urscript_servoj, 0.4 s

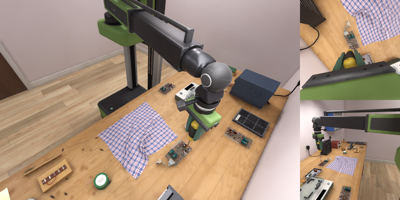R joints -72 360 0 -90 -92, 319 839 178, 0 0 -100, -28 -96 0, 33. Torso joints 694. Camera 654 931 646, -51 -49 -70, -71 70 3
servoj([-1.2597, 0.360, 0.0033, -1.5698, -1.5979])
rq_move(179)
set_torso([0.694])

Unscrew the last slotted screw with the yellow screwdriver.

servoj([-1.2625, 0.359, 0.0008, -1.5725, -0.6196])
rq_move(201)
